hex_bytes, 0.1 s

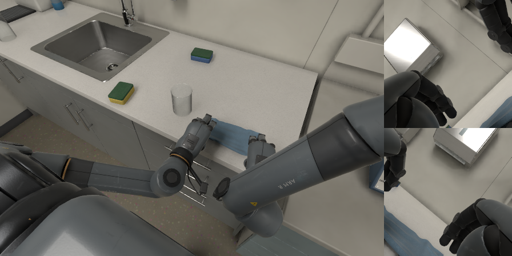R 179 509 313, 19 78 60, 23 -63 74, 23, tips 17 27 123, 25 67 125, 6 66 124, -13 40 66. L 50 507 389, 29 61 73, -37 78 -50, 22, tips 17 -27 123, 25 -66 125, 6 -66 125, -13 -40 66. Camera 555, 0 79 62, 100 0 0

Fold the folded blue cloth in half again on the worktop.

7EF81D7848977EB831C3A8008008008008008008008008008008008007CE7CE78C773842822C52800800800800800800800800800800800800
